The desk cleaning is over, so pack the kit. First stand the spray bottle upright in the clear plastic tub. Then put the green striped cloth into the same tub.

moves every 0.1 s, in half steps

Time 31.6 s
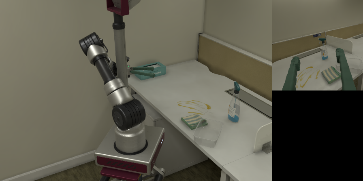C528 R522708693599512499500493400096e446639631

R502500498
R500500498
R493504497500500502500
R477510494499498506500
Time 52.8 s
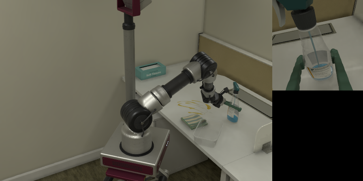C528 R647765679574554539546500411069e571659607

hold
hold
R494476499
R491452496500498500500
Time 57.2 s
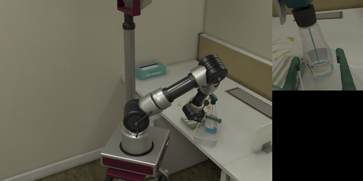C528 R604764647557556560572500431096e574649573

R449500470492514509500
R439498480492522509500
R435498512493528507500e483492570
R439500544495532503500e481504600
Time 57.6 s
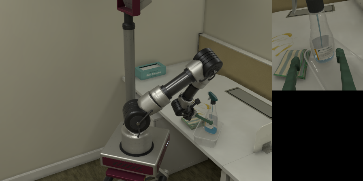C528 R593764645562562549562501422096e570645583

R445504565498534502500e479518612
R451506576498534500500
R464506583498534500500
R473512589500534498500
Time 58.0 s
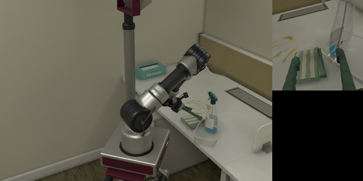C528 R583765661571563532541500409096e563650610

R482528584500528498500
R490542573500522498500
R497544546500512500500
R500538522502504500500
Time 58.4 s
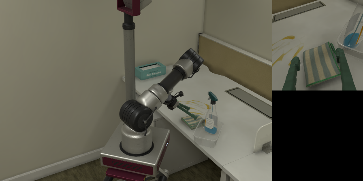C528 R581774676576562519524500403096e560662627

R501522506
hold
hold
hold
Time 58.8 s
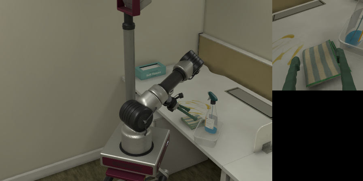C528 R581776676576562519524501403096e560665628

R498502502
R502516502498502500500
R506532503498504498500
R507540503500506498500
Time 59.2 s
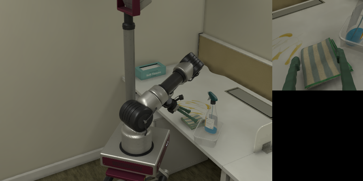C528 R582781677577562518523500403096e561668630

R506538503
R504524501500502500500
R500510500
hold
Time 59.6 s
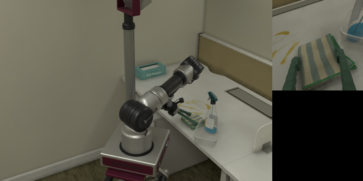C528 R583785677577561516521499402096e561674632

R498502500500500500490
R500502500500500500490
R500504502502500500490
R500504502502500500490
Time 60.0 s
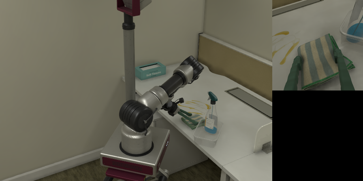C528 R584785677578561516521499402080e561674632

R502504502502500502490
R502504502502500502490
R502504502502500500490
R499504504502500500490
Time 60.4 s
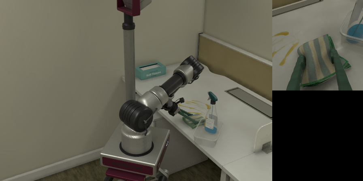C528 R584785677578561515520499402061e561674632

R499504504502500502490
R500504502502500502490
R502504502502500500490
R500504502502500500490
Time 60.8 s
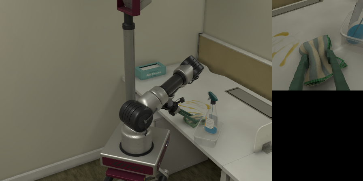C528 R585785677578561515520499402043e561674632

R500504502502500502490
R498506502502498502490
R498506502502498500490
R498506502502500500490
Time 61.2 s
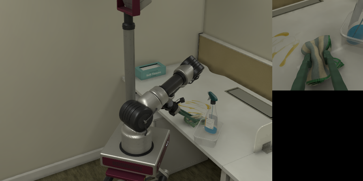C528 R585785677578561516521499402026e562674631

R497506504502500502490
R497506504502500502490
R498506502500500502490
R496506501500500502490
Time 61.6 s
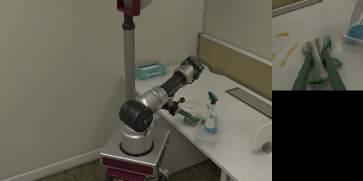C528 R585785677578561516520499402019e562673631

R496496499500500500490
R491482492502496500491
R481466484502494502491
R464442477502490502491
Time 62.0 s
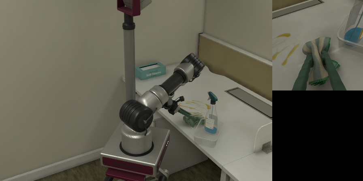C528 R583781675577561518523500403018e562669629

R450422474500486502500
R445416465500490502500
R450422454499500504500
R462442430497512506500
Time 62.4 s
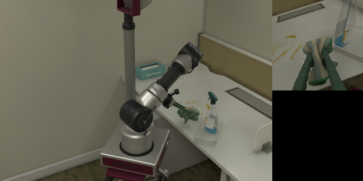C528 R572763666574563522528501404018e557652622

R479466407497524507500
R503486397498532510500
R528498395498536510500
R547504401498536510500
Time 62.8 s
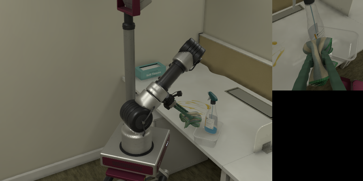C528 R574760644572569506507501400017e557643612

R560504407499536508500
R566502417499534508500e536486405
R565504423499530508500
R551510442501522506500
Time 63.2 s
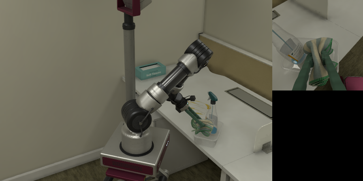C528 R589761626568573490485500401017e562640596

R535516466501514504500
R517512487
hold
hold
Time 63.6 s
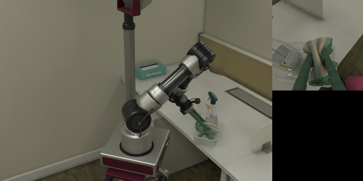C528 R592763623566574488482501402017e564640592

R496500501
hold
R498500502498504500500
hold
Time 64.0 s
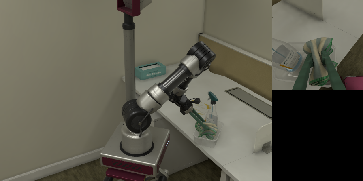C528 R592763623566574487481500402017e564641592

R496500501
hold
hold
hold
R505512505
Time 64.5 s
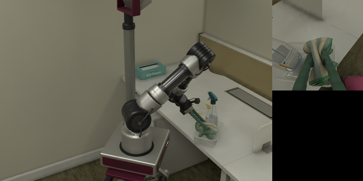C528 R592763623566574487481500402017e564641593

R513528508498504498500
R509544508
R501554504
R498554502
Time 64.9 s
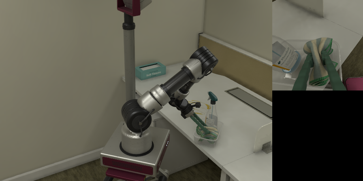C528 R594771624567573486480499402017e570650597

R498550500
R496540501
R496530501
R498516502500500500500
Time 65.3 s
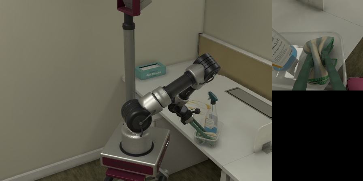C528 R594781624567573486480500402017e574659601

hold
R496500499
hold
R498500500500502500535
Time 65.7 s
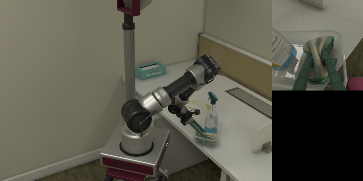C528 R594782624567573487481500402017e574659601

hold
hold
R498500502
R498496502
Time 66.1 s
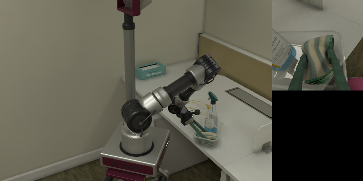C528 R594782624567573486480500402052e574660601

R496480501
R494462501500502500504
R487448502
R481440505500500500517
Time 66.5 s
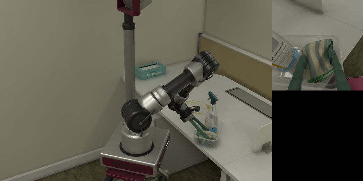C528 R593775624567573486479500402056e571653599

R466436508e475446471
R451434509500500500518e470446476
R443436512e464448483
R441440511498502500511
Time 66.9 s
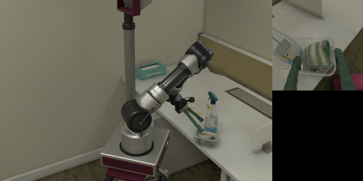C528 R586763626567573487480500402088e562640598

R453452510
R468468506
R481484505
R491494502500500500500
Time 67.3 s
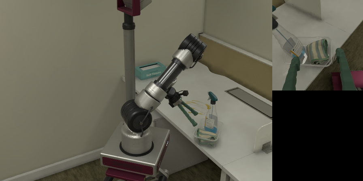C528 R577753627567573486479500402096e555633599

R498500502
hold
hold
hold
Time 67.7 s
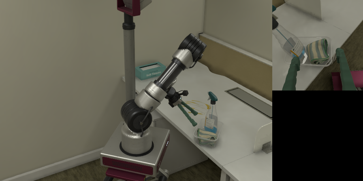C528 R577753628567573486479500402096e555633599

hold
R498500502
hold
hold
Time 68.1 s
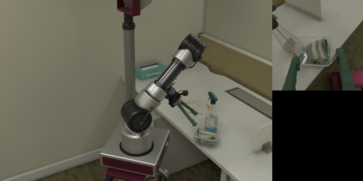C528 R577753628567573486479500402096e555633599

hold
hold
hold
hold
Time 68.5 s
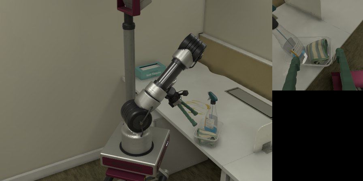C528 R577753628567573486479500402096e555633599

done
